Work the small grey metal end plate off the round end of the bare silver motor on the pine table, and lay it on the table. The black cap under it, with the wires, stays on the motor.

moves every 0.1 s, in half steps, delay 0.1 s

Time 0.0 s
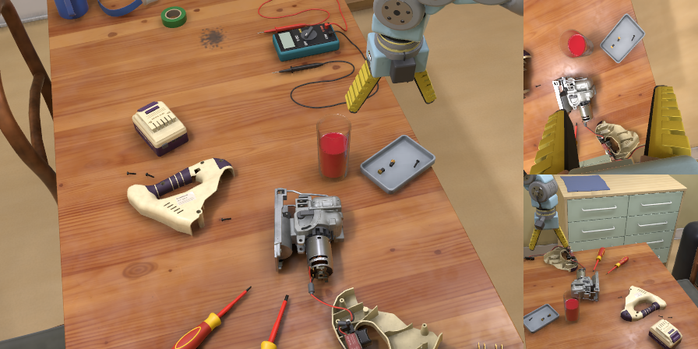C549 R537701458498600508599501511092e591639431

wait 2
R498502500500502502500
R494504498498506502500
R492508494496508504500
R488510492496512506500
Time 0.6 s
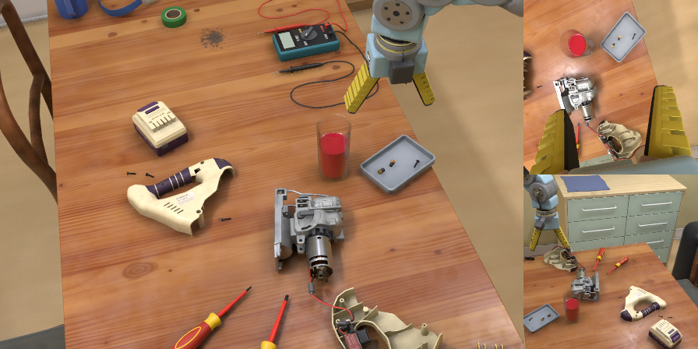C549 R536701457497600507600503508092e591640431

R488514492496514506500
R482516490494518508500e502518504
R480520488492522510500
R478522486490526510500
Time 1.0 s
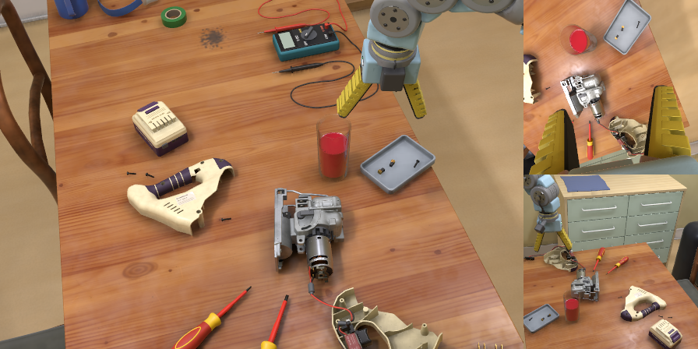C549 R533705455492600503599509493092e591644432

R476524484488528512500
R476526484488530512500e504536504
R476532484486534512500e504538504
R472530484484538514500e506546502
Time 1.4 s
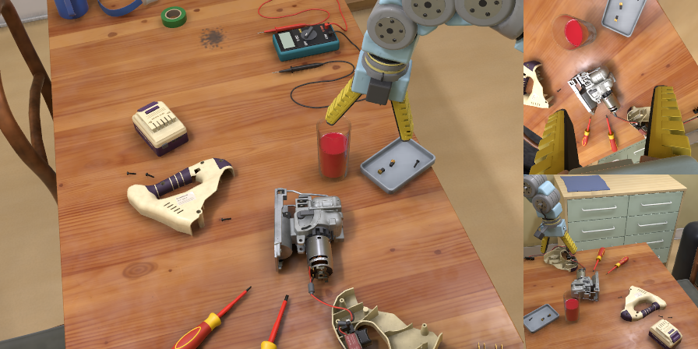C549 R527711452483599496594515469092e591652432

R472532482482542514500
R474532484480544512500
R474536482478544510500
R476540482476546510500
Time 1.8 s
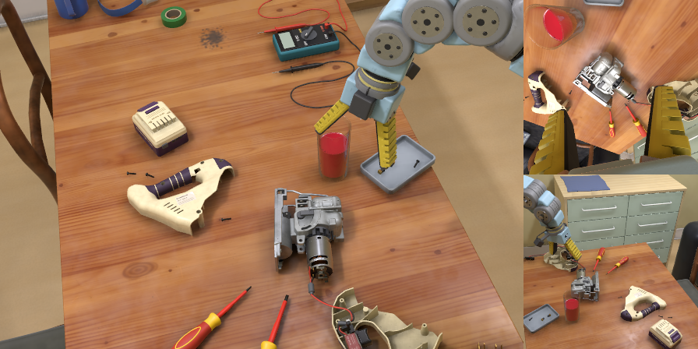C549 R521718448473596489577515438092e591662432

R478540482476550510500
R480544482474552510500
R482544482472552508500
R488546486470552506500
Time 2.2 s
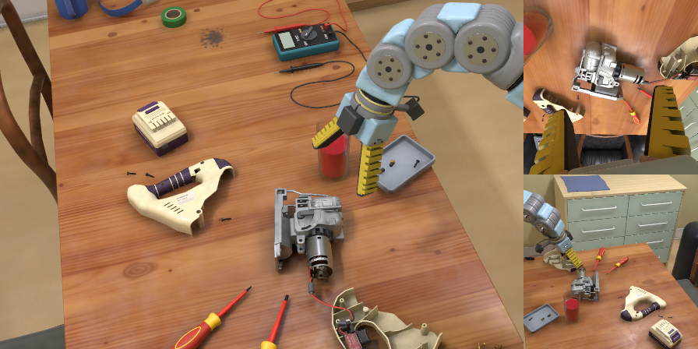C549 R517726444463591483551505414092e592673430

R488544484470554506500
R492548482468554504500
R494550482468554504500
R494544488468554504500
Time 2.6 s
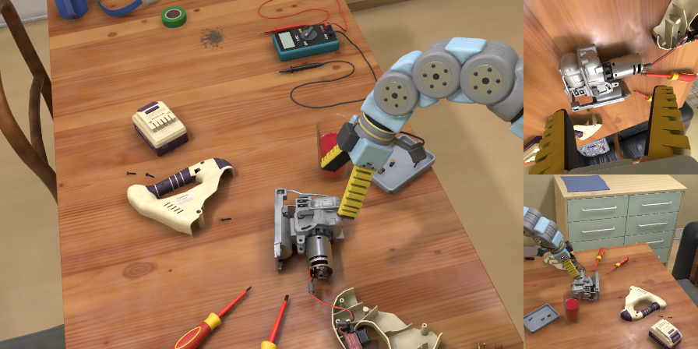C549 R515738440451585480507481402092e596690426

R496540484468552504500
R494534484470550506500
R492532480472550508500
R490520482474548508500
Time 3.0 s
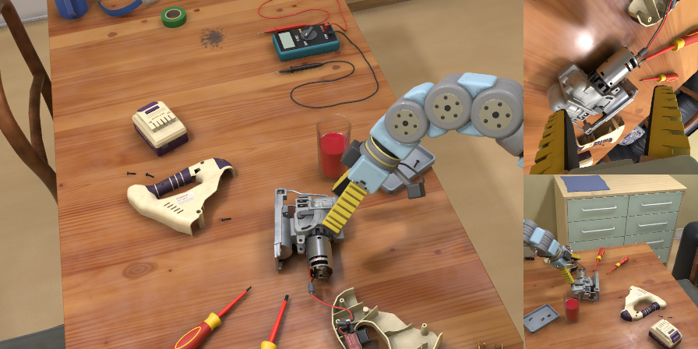C549 R513746437440578482471458414092e600703420

R492518478474544508500
R494514478476542510500
R500512476476540510500
R502510476476536510500
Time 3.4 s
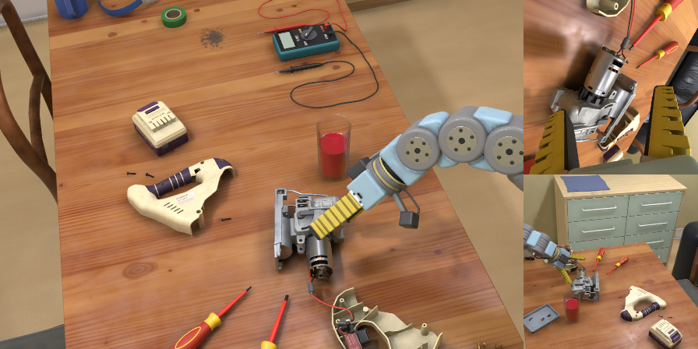C549 R512749432431571488449440438092e604713409

R504508478476534510500e534558480
R506506476478530510500e536556486
R508496472476532512500e540550476
R510500466478528510500e534538468
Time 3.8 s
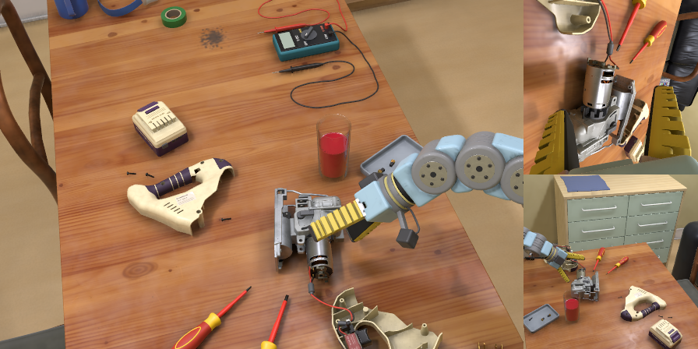C549 R514750427424565493442428462092e611724404

R508500474480524510500e528530470
R506498474482520510500e526528474
R510502474484516508500e524524476
R510496478486514508500e522520480
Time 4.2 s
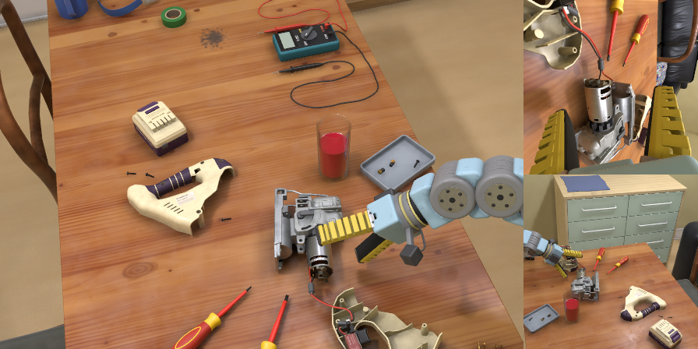C549 R516750421419559497443420482092e616729398

R506494482486512508500e520516484
R508500480488510506500e520516486
R508498482490508504500e516512486
R506496486492506504500e512508490
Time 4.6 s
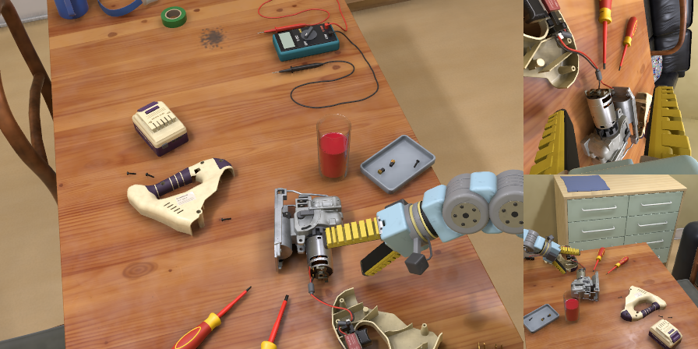C549 R518749417416555498445416495092e621732394

R502496490494504504500e508506494
R502498494496502502500
R502498498498502502500
R500500500
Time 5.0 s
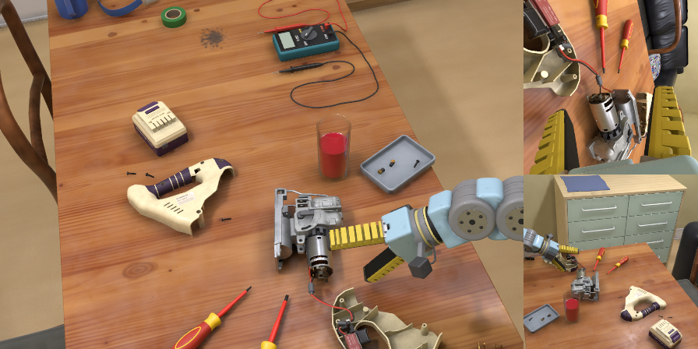C549 R518748415415553499447415499092e622733393

hold
hold
hold
R498514504500500500463
R494526508
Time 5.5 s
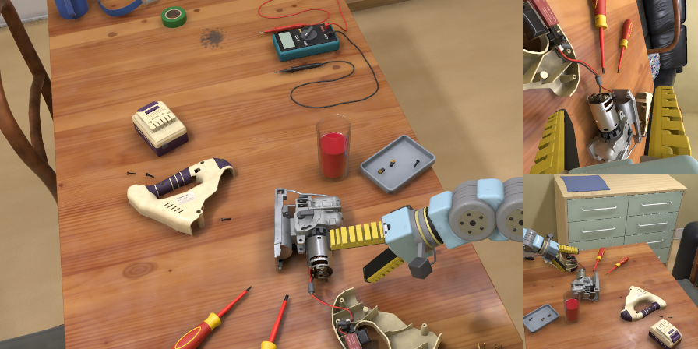C549 R518748415415553499447415499092e622734393

R494530508500498498500
R494526506
R496518504
hold
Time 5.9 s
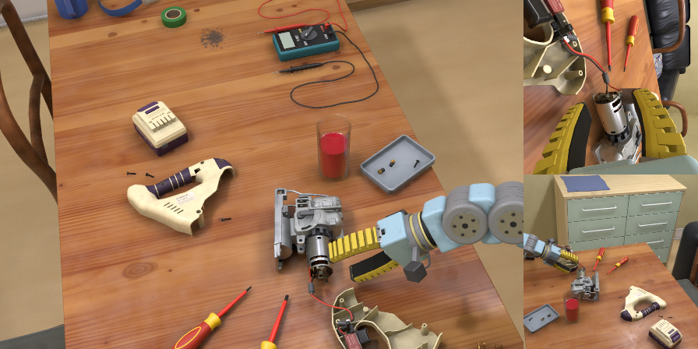C549 R517754417416553498447415499055e621735394

hold
hold
R488508500500500500496
R478516500
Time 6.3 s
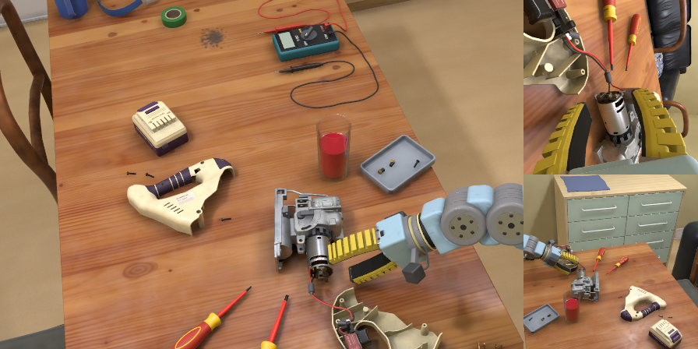C549 R516755417416554498446416499055e620735394

R474518498
R478520498
R480520500
R484514500
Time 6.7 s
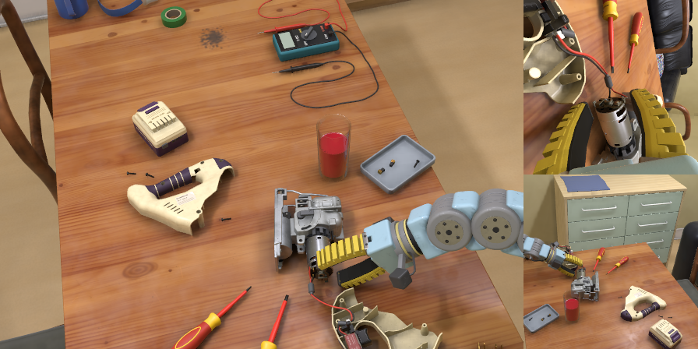C549 R511759417416553498447415499052e617734395

R492510500
R498504500
hold
hold
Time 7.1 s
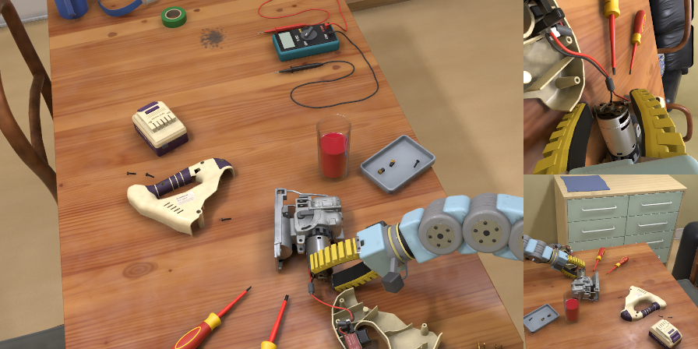C549 R509761417416554498446416499052e615734395

R500502500500500500460
R498504500500500500460
R498504500500500500460
R500500500500500502460
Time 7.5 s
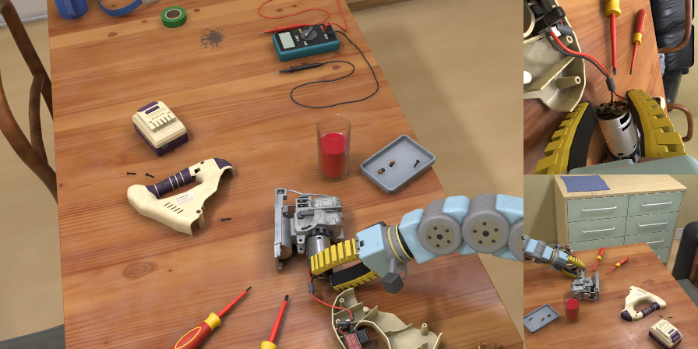C549 R509761417416554498446416499040e615734395

R500502500500500500463
hold
hold
R498502500500500500509
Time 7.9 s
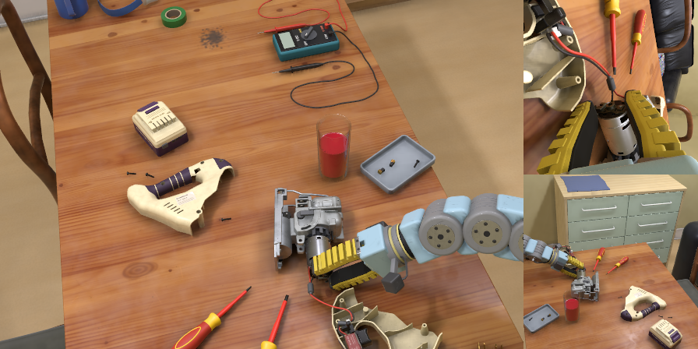C549 R509761417416554498446416499037e615734395

hold
hold
hold
R500500500500500500496
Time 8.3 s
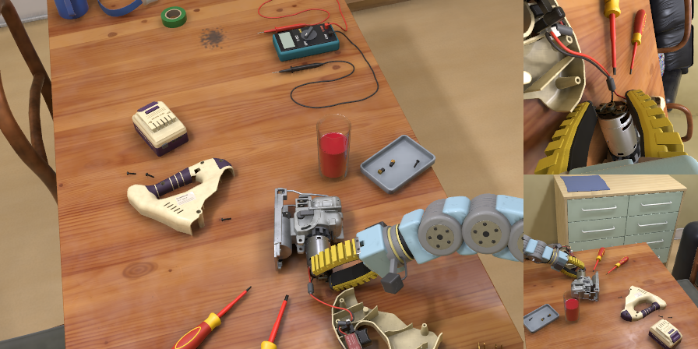C549 R509761417416554498447416499041e615734395

hold
hold
R500500498
R500500494
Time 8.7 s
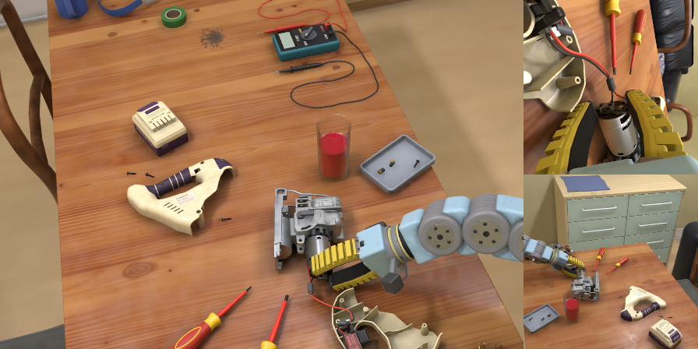C549 R509761417416554498447416499041e615734394

hold
R498500492
R498502490
hold
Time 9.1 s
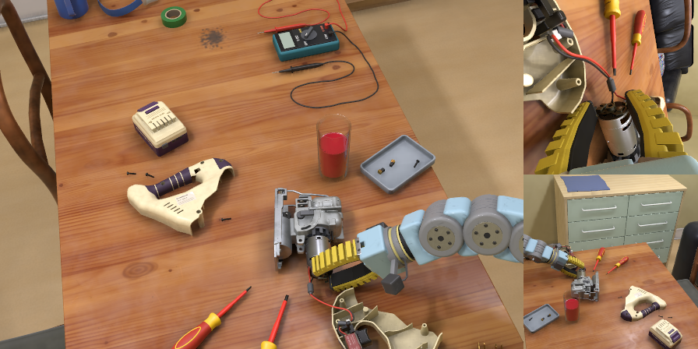C549 R509761415415553498447415499039e615735394

hold
hold
hold
R504492498500500494500
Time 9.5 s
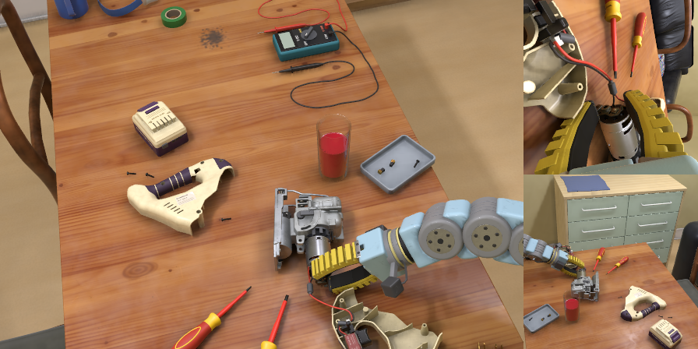C549 R509762415416553498447416499037e615735393

R508484498500500488500
R500476498500498478500
R492472500500500468500
R484474502500500470500
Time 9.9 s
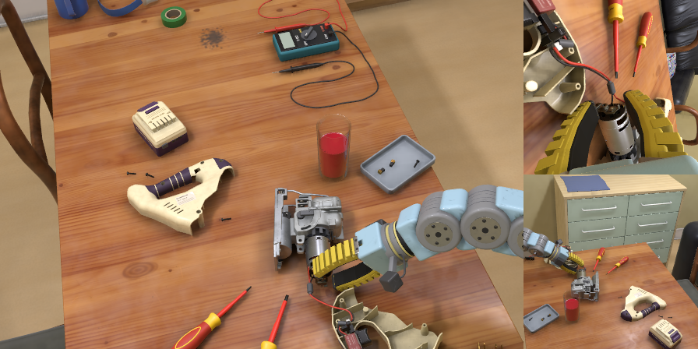C549 R509757415425566498434425499037e609727395

R488486500500500476500
R490492500502500480500
R488492500502500480500
R486498500500500480500
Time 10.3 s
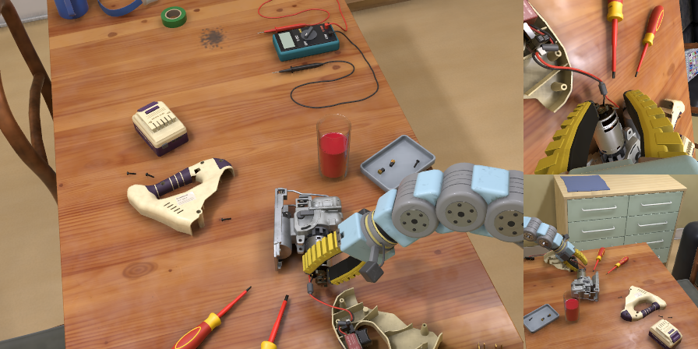C549 R506755415436577499423436498037e600718396

R488500500500500482500
R494504500500500488500
R498506500
R498506500
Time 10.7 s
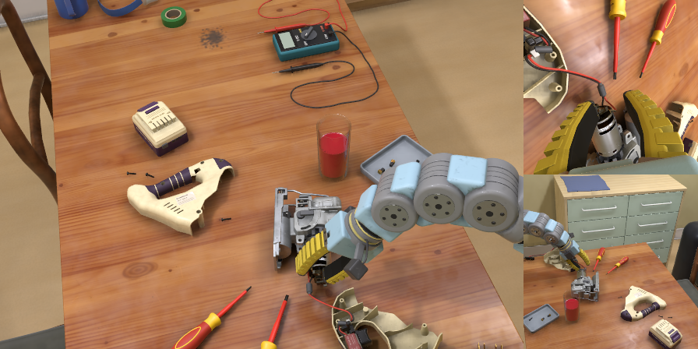C549 R505756415443582498418443499037e594713397

hold
R498502496
R498502490
R498500486
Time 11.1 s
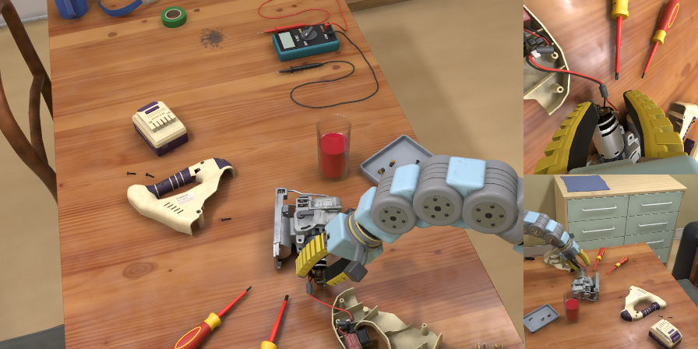C549 R505756414443582498418443499037e594713397

R498500486
R500502488
R502502488
hold
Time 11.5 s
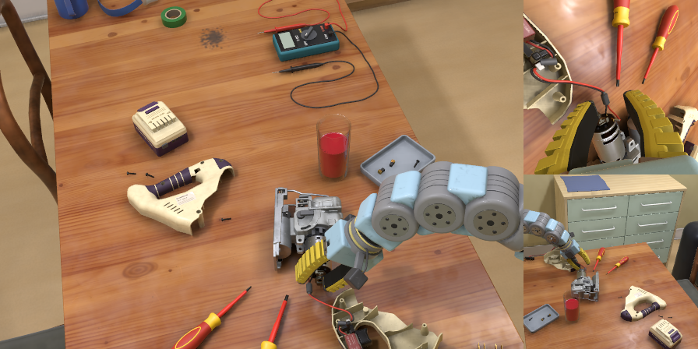C549 R504756411443582498418443499037e595714395

hold
R500502500
hold
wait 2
R496496504502500486500
